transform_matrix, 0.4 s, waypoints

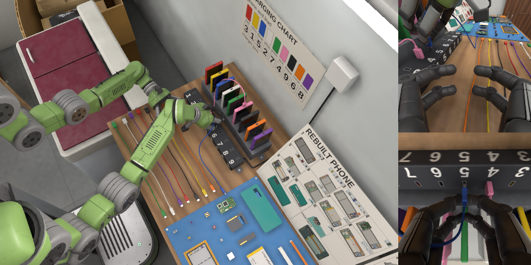R 687 29 82, 64 -1 -77, -1 100 -3, 2, tips 19 -9 146, 18 9 146, -18 4 147, -18 -5 146. L 557 114 48, 23 -93 -28, -97 -24 0, 24, tips 18 20 131, 18 -20 131, -18 -20 131, -18 20 131. Base. Camera 366 -433 1172, 19 37 -91, 87 -49 -2
right matrix: -0.766 -0.007 0.643 0.687 -0.022 1.000 -0.015 0.029 -0.642 -0.025 -0.766 0.082; gripper: 0.002; thumb: 0.019 -0.009 0.146; index: 0.018 0.009 0.146; middle: -0.018 0.004 0.147; ring: -0.018 -0.005 0.146
left matrix: 0.064 -0.971 0.228 0.557 -0.271 -0.237 -0.933 0.114 0.961 -0.002 -0.278 0.048; gripper: 0.024; thumb: 0.018 0.020 0.131; index: 0.018 -0.020 0.131; middle: -0.018 -0.020 0.131; ring: -0.018 0.020 0.131
base: 0.000 0.000 0.000

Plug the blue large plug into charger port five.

right matrix: -0.766 -0.011 0.643 0.686 -0.027 1.000 -0.015 0.029 -0.642 -0.028 -0.766 0.069; gripper: 0.000; thumb: 0.019 0.022 0.127; index: 0.018 -0.031 0.115; middle: -0.018 -0.038 0.112; ring: -0.018 0.037 0.113
left thumb: 0.018 0.021 0.131
